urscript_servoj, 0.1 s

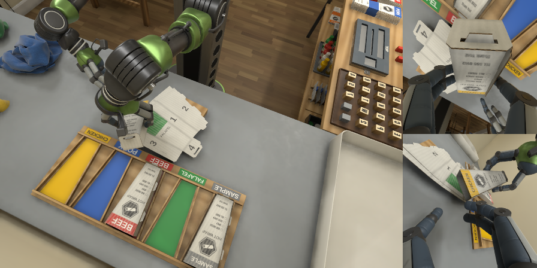R joints -16 10 78 43 -89 -42, 516 102 100, 23 93 -29, 59 10 80, 39, tips 0 -60 144, 12 -1 140, -12 -5 137. L joints 11 17 93 30 -94 132, 570 269 140, -15 1 -99, 69 -71 -11, 60, tips 0 46 145, 12 -31 146, -12 -32 146. Torso joints 692. Base. Camera 722 564 676, -40 -21 -89, -59 80 7
servoj([-0.2788, 0.1687, 1.3689, 0.7437, -1.5607, -0.7336]) # right
rq_move(175) # right
set_thumb([0.000, -0.060, 0.144]) # right
set_index([0.012, -0.001, 0.140]) # right
set_middle([-0.012, -0.005, 0.137]) # right
servoj([0.1992, 0.3007, 1.6254, 0.5315, -1.6362, 2.3011]) # left
rq_move(133) # left
set_thumb([0.000, 0.046, 0.145]) # left
set_index([0.012, -0.031, 0.146]) # left
set_middle([-0.012, -0.032, 0.146]) # left
set_torso([0.692])
set_base([0.000, 0.000, 0.0000])

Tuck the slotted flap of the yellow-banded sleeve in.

servoj([-0.2799, 0.1682, 1.3698, 0.7433, -1.5613, -0.7327]) # right
rq_move(176) # right
set_thumb([0.000, -0.059, 0.145]) # right
set_index([0.012, 0.000, 0.140]) # right
servoj([0.0646, 0.3550, 1.5951, 0.3928, -1.7078, 2.0814]) # left
rq_move(163) # left
set_thumb([0.000, 0.026, 0.143]) # left
set_index([0.012, -0.013, 0.142]) # left
set_middle([-0.012, -0.015, 0.142]) # left
set_base([0.000, 0.000, -0.0001])
